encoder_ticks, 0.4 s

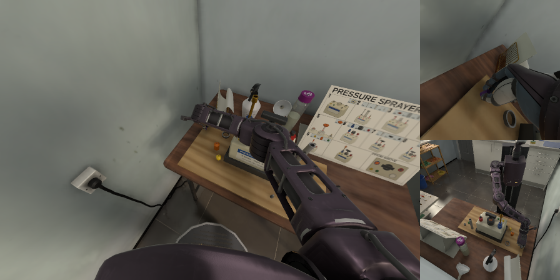R joints 71 -3 -93 55 38 -66 80, 608 92 54, 1 1 -100, 99 -13 0, 5, tips 13 29 105, 20 47 106, 6 47 105, -9 34 52, -17 33 47. Torso joints 638. Base. Camera 125 9 601, 59 7 -80, 12 -99 0
2853,2009,985,2669,2476,1295,2961,5,13,29,105,20,47,106,6,47,105,-9,34,52,-17,33,47,638,0,0,2048

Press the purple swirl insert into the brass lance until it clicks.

2981,2057,990,2803,2583,1194,2967,0,13,36,103,19,44,104,5,44,104,-8,35,50,-17,34,46,639,0,0,2048
